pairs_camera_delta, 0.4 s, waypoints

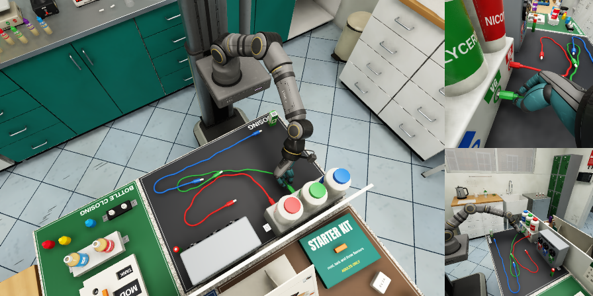R 237 136 871, 44 76 47, -89 42 15, 0, tips 10 38 102, 14 45 105, 6 38 52. Base. Camera 899, -6 -45 -89

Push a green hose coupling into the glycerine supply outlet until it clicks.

position x=-1 y=-2 z=+1 rotation rx=-1.6 ry=+0.1 rz=-2.2 thumb thumb_x=+6 thumb_y=+16 thumb_z=-8 index index_x=+4 index_y=-22 index_z=-12 middle middle_x=+0 middle_y=+0 middle_z=+1 | base forward=+0 left=+1 turn_left=+0.0
